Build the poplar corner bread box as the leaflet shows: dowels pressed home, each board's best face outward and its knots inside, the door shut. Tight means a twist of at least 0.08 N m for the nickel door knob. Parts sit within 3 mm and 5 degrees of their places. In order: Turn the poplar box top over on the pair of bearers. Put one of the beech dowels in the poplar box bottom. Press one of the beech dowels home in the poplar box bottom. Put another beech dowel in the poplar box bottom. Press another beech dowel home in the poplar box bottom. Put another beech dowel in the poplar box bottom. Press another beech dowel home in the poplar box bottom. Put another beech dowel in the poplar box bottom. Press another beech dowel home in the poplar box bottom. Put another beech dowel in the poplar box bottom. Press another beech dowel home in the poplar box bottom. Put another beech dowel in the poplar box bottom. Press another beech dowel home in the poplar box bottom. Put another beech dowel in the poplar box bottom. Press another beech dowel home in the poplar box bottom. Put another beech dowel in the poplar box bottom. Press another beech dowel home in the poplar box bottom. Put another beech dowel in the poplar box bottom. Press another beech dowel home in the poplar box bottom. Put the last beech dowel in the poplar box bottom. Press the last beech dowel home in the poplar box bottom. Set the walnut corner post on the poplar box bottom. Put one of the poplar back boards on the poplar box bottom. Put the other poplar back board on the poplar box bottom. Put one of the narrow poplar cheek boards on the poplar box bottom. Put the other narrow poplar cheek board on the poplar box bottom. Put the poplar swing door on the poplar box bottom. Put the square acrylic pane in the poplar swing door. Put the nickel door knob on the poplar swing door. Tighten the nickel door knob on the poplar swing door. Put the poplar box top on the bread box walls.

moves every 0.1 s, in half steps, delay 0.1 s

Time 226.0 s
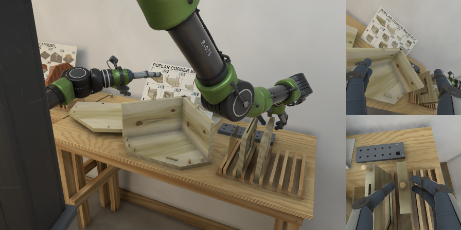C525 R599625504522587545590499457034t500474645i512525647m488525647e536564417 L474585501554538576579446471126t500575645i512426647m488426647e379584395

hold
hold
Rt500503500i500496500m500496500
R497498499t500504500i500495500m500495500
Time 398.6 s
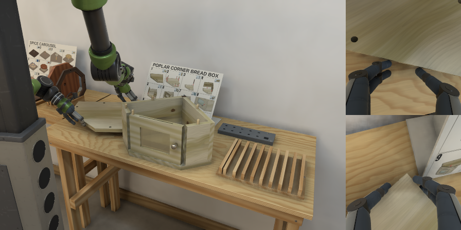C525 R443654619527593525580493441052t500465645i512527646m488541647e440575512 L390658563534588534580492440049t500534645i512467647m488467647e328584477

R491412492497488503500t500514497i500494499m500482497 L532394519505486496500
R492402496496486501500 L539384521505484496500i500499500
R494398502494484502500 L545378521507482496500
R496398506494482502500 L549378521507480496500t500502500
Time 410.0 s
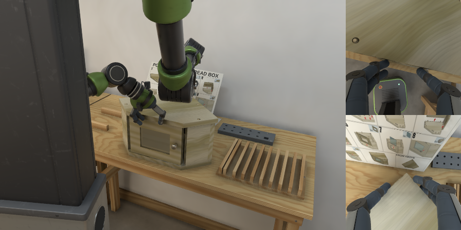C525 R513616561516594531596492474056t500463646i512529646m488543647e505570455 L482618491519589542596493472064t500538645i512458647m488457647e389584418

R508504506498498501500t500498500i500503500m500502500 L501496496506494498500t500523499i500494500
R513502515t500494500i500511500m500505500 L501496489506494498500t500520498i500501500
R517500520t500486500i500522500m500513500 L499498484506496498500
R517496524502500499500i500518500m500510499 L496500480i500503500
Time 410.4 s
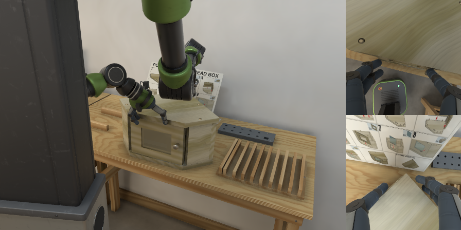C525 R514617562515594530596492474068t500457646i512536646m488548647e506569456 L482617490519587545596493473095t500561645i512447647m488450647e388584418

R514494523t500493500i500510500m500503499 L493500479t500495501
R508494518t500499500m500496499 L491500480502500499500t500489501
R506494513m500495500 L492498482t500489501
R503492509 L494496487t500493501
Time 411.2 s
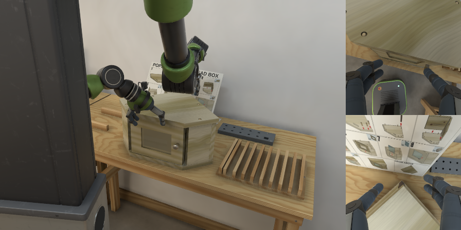C525 R517615568516594530596492475085t500448646i512550647m488551647e508566461 L481616487519587546596493474085t500552646i512449646m488450647e385584415

R504420511 L496438495
R506410517 L497436497
R506408519 L499444498
R508416516 L499458498
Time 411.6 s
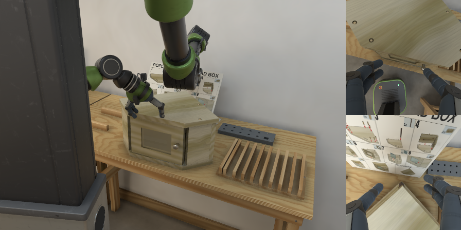C525 R518603570516594530596492474085t500448646i512550647m488551647e508563464 L481607486519587546596493474085t500551646i512449646m488450647e386584416

R506434513 L499474498
R503452508
R501472504
hold
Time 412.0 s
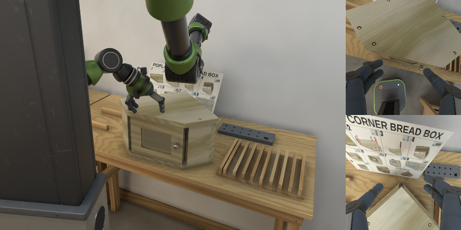C525 R519593572516594530596492474085t500448646i512550647m488551647e510560468 L481603486519587546596493474085t500551646i512449646m488450647e387584417

hold
hold
hold
hold
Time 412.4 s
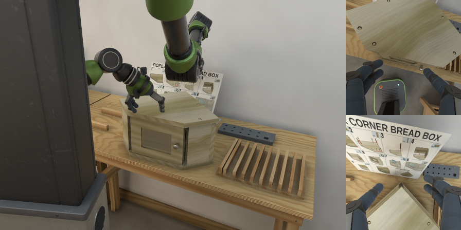C525 R520592573516594530596492474085t500448646i512550647m488551647e510559469 L481603486519587546596493474085t500551646i512449646m488450647e387584417

hold
hold
hold
hold
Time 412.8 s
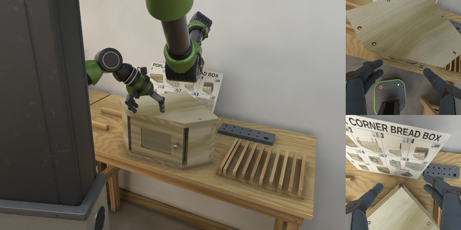C525 R520592573516594530596492474085t500448646i512550647m488551647e510559469 L481603486519587546596493474085t500551646i512449646m488450647e387584417

hold
hold
hold
hold
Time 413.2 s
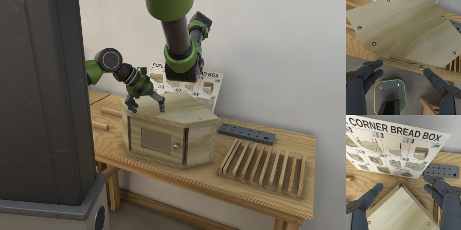C525 R520592573516594530596492474085t500448646i512550647m488551647e510559469 L481603486519587546596493474085t500551646i512449646m488450647e387584417

done
